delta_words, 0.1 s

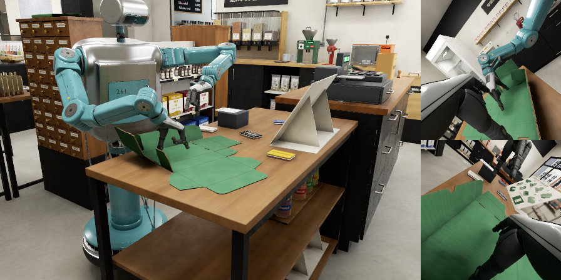R -133 394 1148, 0 100 1, 82 -1 57, 72, tips 15 -12 123, 15 106 124, 6 44 74. L -72 287 1311, -15 92 -37, 33 40 85, 70, tips 15 12 123, 15 -103 125, 6 -44 75. Base. Camera 425, 0 30 95, 100 0 0

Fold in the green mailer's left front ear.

R down 15 tipaway 0t500500500i500500500m500500500 L down 1 near 1 tipaway 0 open 1t500499500i500498499m500500500 B500500500
